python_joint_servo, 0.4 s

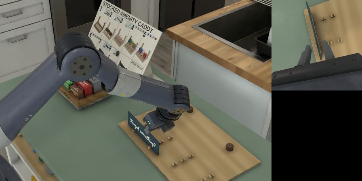R joints 19 60 60 31 70 64, 618 -75 107, 6 50 -87, 99 -11 0, 34. Torso joints 575. Base. Camera -37 -793 963, 51 63 -59, 78 -63 0
arm.servo_j([0.328, 1.050, 1.052, 0.549, 1.217, 1.110])
arm.gripper.move(0.034)
torso.move(0.575)
base.move(0.000, 0.000, 0.000)

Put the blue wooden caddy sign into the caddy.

arm.servo_j([0.328, 1.058, 1.053, 0.550, 1.211, 1.107])
arm.gripper.move(0.017)
